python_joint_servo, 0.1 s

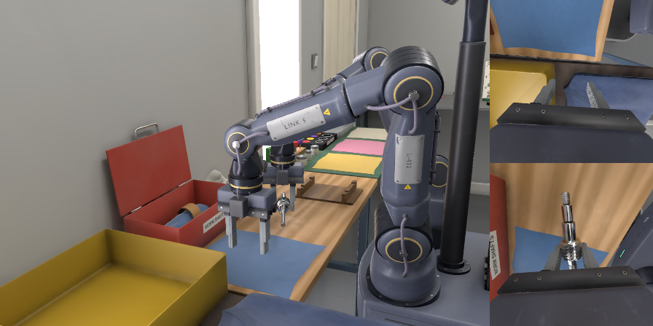R joints -37 36 2 95 -19 64 117, 401 28 88, -1 0 -100, -93 -38 1, 37. L joints 12 -2 -3 108 -21 69 -99, 339 361 137, 0 0 -100, -100 0 0, 62. Torso joints 421. Camera -61 1113 560, 45 -85 -28, -89 -46 -4
right.servo_j([-0.648, 0.625, 0.031, 1.654, -0.323, 1.114, 2.038])
right.gripper.move(0.037)
left.servo_j([0.214, -0.037, -0.056, 1.892, -0.363, 1.206, -1.720])
left.gripper.move(0.062)
torso.move(0.421)

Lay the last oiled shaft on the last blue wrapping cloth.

right.servo_j([-0.723, 0.700, 0.013, 1.582, -0.296, 1.111, 2.195])
right.gripper.move(0.001)
left.servo_j([0.214, -0.036, -0.056, 1.891, -0.364, 1.209, -1.720])
